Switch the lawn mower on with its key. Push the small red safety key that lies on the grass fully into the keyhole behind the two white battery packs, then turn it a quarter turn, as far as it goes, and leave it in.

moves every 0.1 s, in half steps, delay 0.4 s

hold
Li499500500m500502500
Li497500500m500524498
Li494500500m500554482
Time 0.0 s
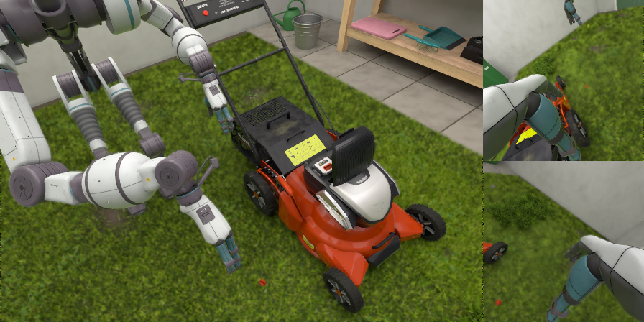C547 R466686339500600500555500416119t521486652i530630654m506630655e338652375 L453696489499600500445500584119t521513652i530370654m506370654e392633615

Li493500499m502566454
Lm503547449
Lm502520464
hold
Lm500502492
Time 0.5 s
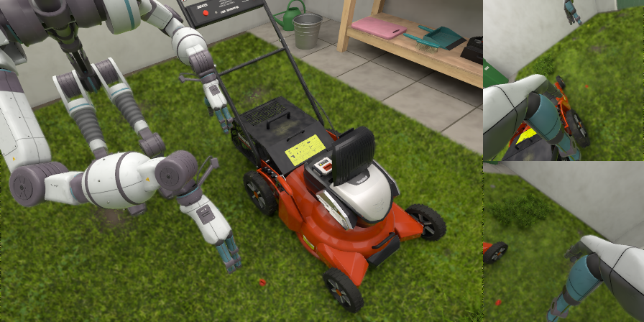C547 R466686339500600500555500416119t521486652i530630654m506630655e338652375 L453696489499600500445500584109t521514652i527370653m506399650e392633615

Li499501500m500500494
L501508487t500497501i499504501
L500518468502500499500t500493501i500507500
L501532441502500496500t500490501i500507499
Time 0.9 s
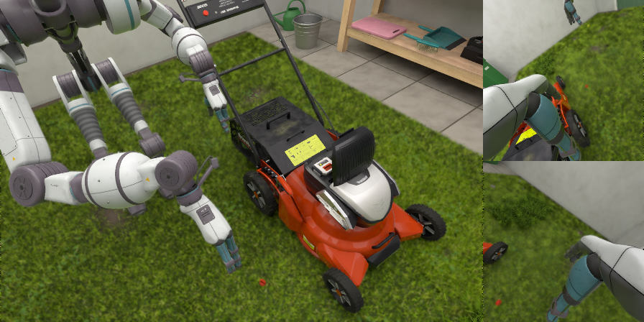C547 R466686339500600500555500416119t521486652i530630654m506630655e338652375 L453696489499600500445500584083t521514652i522374654m508445599e392633615

L502544418502500496500t500489500i500508499
L505550406504500495500t500490500i500508499
L508552402504500495500t500490500i500509500
L509552401502500496500t500490500i500510500
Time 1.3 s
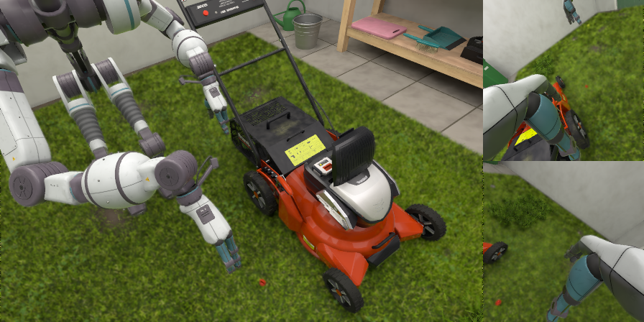C547 R465686339500600500555500416119t521486652i530630654m506630655e338652375 L453698486500600500445500584077t522511653i521381656m508445593e393637612

L513550403502502496500t500489500i500510500
L514548405502502496500t500489500i500511500
L516548404502502496500t500489500i501511500
L519550404503504498500t500489500i501511500
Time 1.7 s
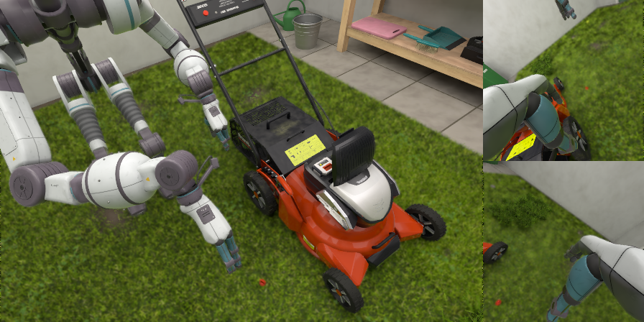C547 R466686339500600500555500416119t521486652i530630654m506630655e338652375 L454708467503600503445499583058t522497653i521392654m508445593e398657595

L523548404503504498500t500490500i501511500
L526548404503504498500t500491500i501511500
L526546404503504498500t500491500i501511500
L529546405503504498500t500490500i500504500
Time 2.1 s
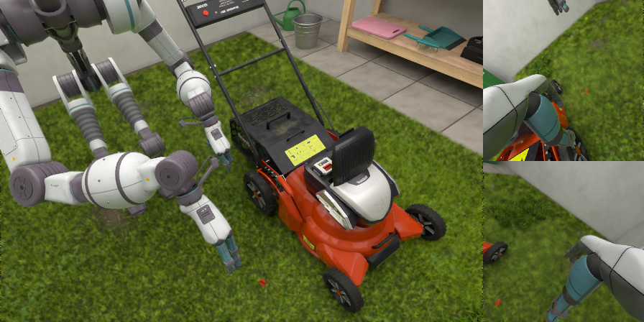C547 R466686339500600500555500416119t521486652i530630654m506630655e338652375 L457718449506600505446499584040t522485653i522404655m508445593e404673574

L530546406503504498500t500490500i500504500
L534546408504504499500t500498499i500504499
L535544407503504501500t501489497i502516496m500500497
L537544406503504501500t500499500i500501500m501500500
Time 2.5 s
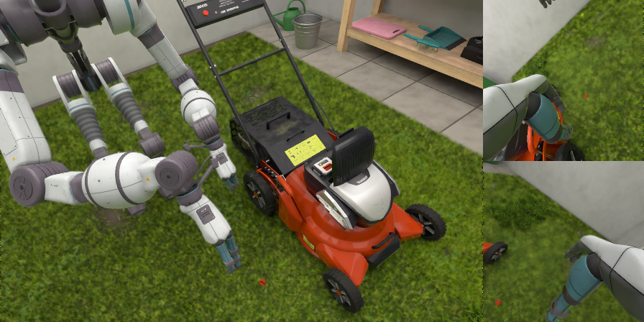C547 R466686339500600500555500416119t521486652i530630654m506630655e338652375 L463730426508599509448496585019t521472653i523419655m508446593e411682552

L538544408503506501500t499499501m500500501
L541542408503506501500t499502501i499496502
L544542409503506501500t501489497i502511497m500500498
L542542410503506501500t500499500i500498500m500500501
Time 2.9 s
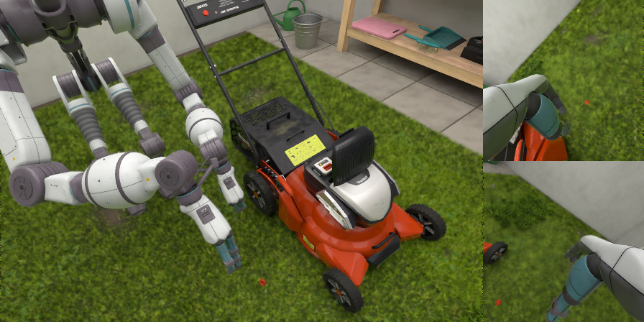C547 R466686339500600500555500416119t521486652i530630654m506630655e338652375 L469739408508599513450493587009t522464653i524424654m508446593e417686530

L544540413503506501500m500500501
L537534428503504501500
L528524446503504501500
L517514469
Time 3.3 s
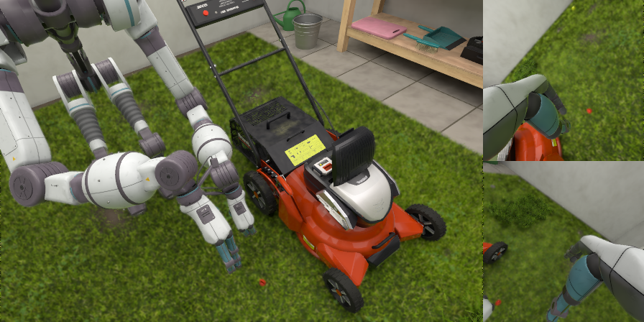C547 R466686339500600500555500416119t521486652i530630654m506630655e338652375 L479750385508598517454489588002t522459652i524428654m508445592e425684507

L506506488
hold
hold
hold
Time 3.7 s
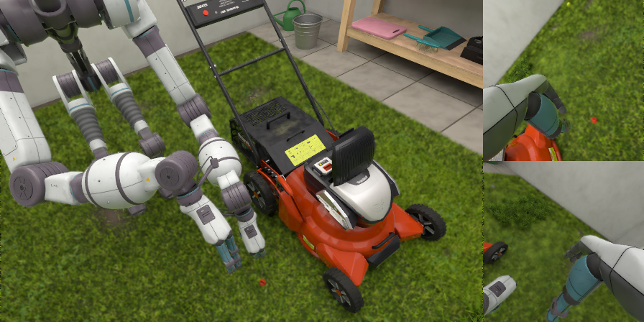C547 R466686339500600500555500416119t521486652i530630654m506630655e338652375 L487757370508598520458485589006t521461653i524423654m508445593e431679486

R500506500e503512508 L501506502
R500516500e507536524 L499518503e496516501
R499532503e512558535 L499532503e493532500
R501544502e513570537 L498544501e494544499
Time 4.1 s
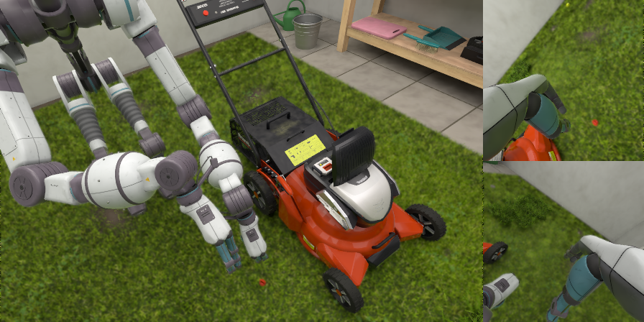C547 R465686339500600500555500416119t521486652i530630654m506630655e338652375 L488757368508598520458486590006t521461653i524423654m508445593e431679485

R500556500e513576537 L498554501e496548498
R500556500500500500500e513572532 L498554501e496548498
R500548500e512564524 L500546500500500500500e496548498
R500538500e511558516 L500538500e500548500
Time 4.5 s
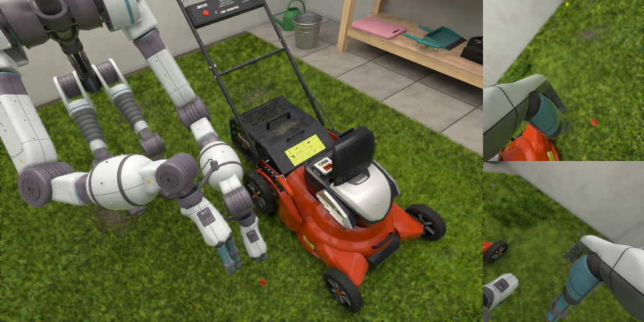C547 R465690339500600501555501416119t521486652i530630654m506630655e339659379 L488761368508598519458486590006t521461653i524423654m508445593e430682485

R500538500e512558514 L500538500e500548500
R500540500e510558515 L500540500e500550500
R500542500e511560516 L500542500e500550500
R500540500e513560515 L500542500e500550500
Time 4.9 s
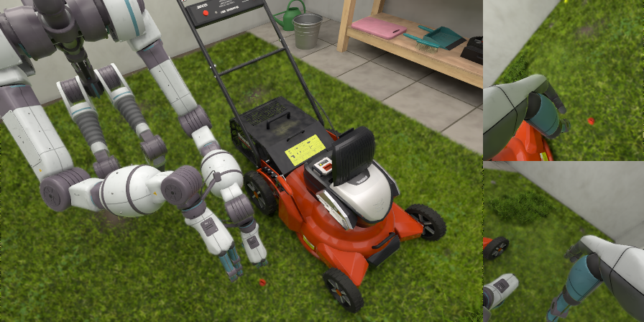C547 R465700339500600501555501416119t521486652i530630654m506630655e342674386 L488771369508598520458486590006t521461653i524423654m508445593e430692484

R501540502e513558515 L502538499500500500500e500550500
R500538500e513558515 L502538499e500550500
R500536500e516558516 L502536499e501550502
R502536499e518558519 L499536498e501552502
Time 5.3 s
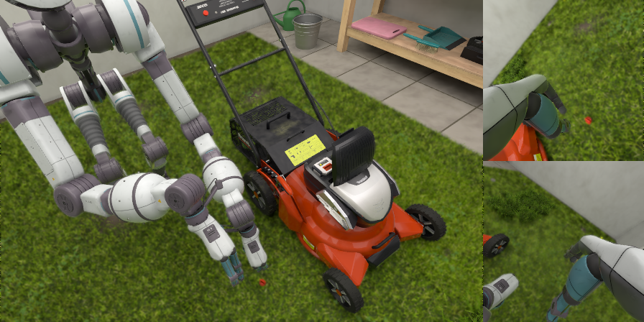C547 R465710339500600501555501416119t521486652i530630654m506630655e344687390 L488781369508598520458485590006t521461653i524423654m508445593e429703485

R502532499e520558522 L502532499e501552502
R500522500e522556521 L502524499e501552504
R500510500e522538524 L502510496e499532503
R499500498e514514520
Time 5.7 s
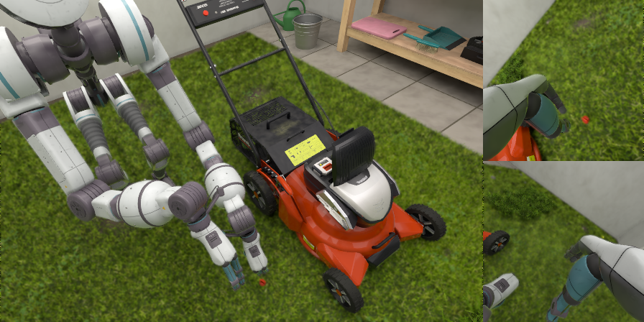C547 R465719340500600501555501416119t521486652i530630654m506630655e346700393 L488790369508598520458485590006t521461653i524423654m508445593e430714485

L502496499499500498500
R498502501498500501500
hold
hold
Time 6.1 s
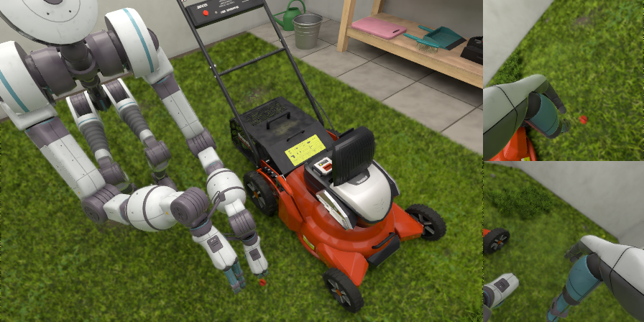C547 R465724339500600501555501416119t521486652i530630654m506630655e351711398 L488795368508598520458485590006t521461653i524423654m508445593e430724485

hold
L500502500501502502500
L501504502501504502500e497500495
L505506504503508501500e493502493
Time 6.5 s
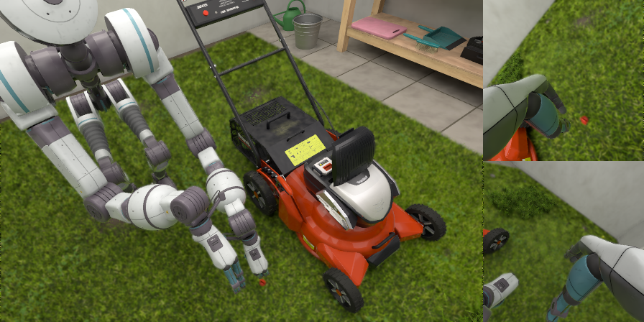C547 R465723339500600500555500416119t521486652i530630654m506630655e351711399 L488794368509598519458486590006t521461653i524423654m508445593e430724485

L506508505503512501500e493502490
L509508506504516502500e495500489
L509508506504518502500e493500486
L510510508504522502500e491500484
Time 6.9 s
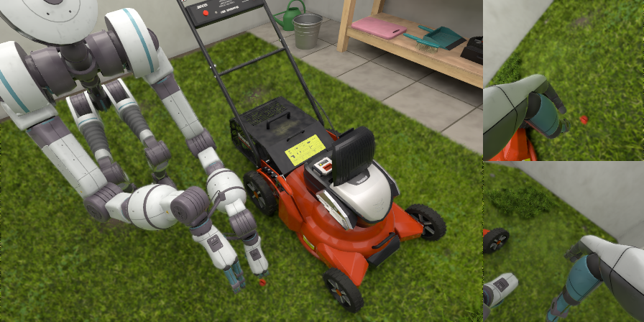C547 R465723339499600500555500416119t521486652i530630654m506630655e351711399 L489795368508598520459485590006t521461653i524423654m508445593e430723485

L510514508504526502500e489500481
L509514506503528501500e488500479
L506514505501528502500e488500479
L506516505499530503500e488498479
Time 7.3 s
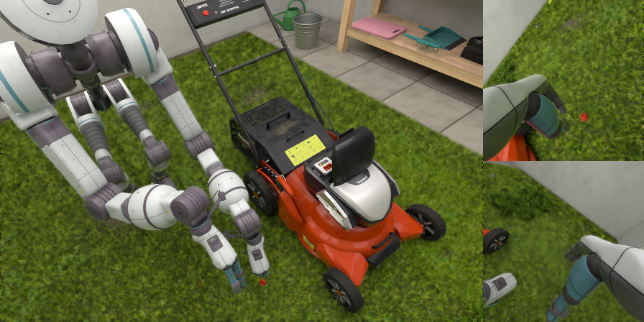C547 R465723339500600500555500416119t521486652i530630654m506630655e351711399 L490796370510597521472482594006t521461653i524423654m508445593e428724483

L503518505497532502500e487498477
L501520504496532501500e485500479
L498518501494532499500e485500479
L497518499492532498500e485498479
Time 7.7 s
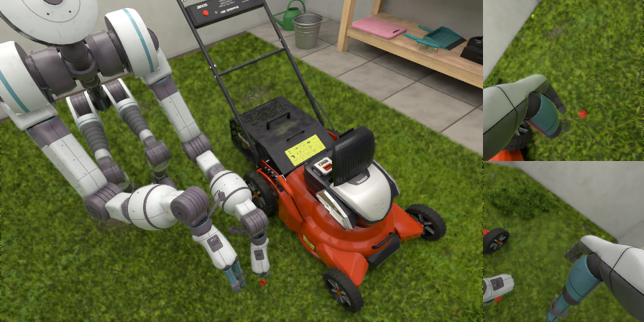C547 R465723339500600500555500416119t521486652i530630654m506630655e351711399 L492799371513597520490481598006t521461653i524423654m508445593e426724479

L498518497490530500500e487498477
L495516496489528498500e488498479
L494516495489526498500e487498482
L493514493488524496500e487498482
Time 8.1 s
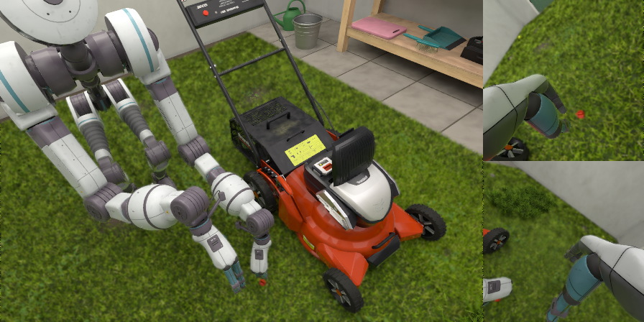C547 R465723339499600500555500416119t521486652i530630654m506630655e351711399 L493803371517598514514484598006t521461653i524423654m508445593e422723474

L493514493489522495500e490498485
L494512495491518497500e492498488
L494510495491514497500e492498488
L494508495493510497500e492498491
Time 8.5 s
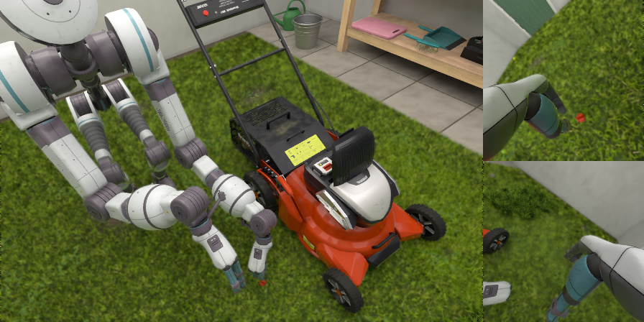C547 R465723339500600500555500416119t521486652i530630654m506630655e351711399 L492807370520598500537493593006t521461653i524423654m508445593e420723470

L495504496494508499500e495498493
hold
L500502500499502498500
hold
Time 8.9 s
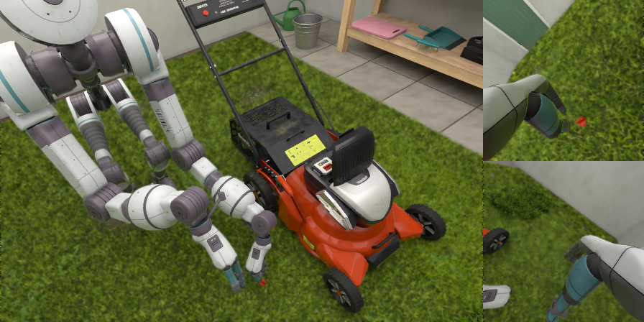C547 R465723339500600500555500416119t521486652i530630654m506630655e351711399 L490809368522597489548499588006t521461653i524423654m508445593e418723467

hold
L503512501e516498506
L503526501500502500500e534496513
L506538501500504500500e544494514
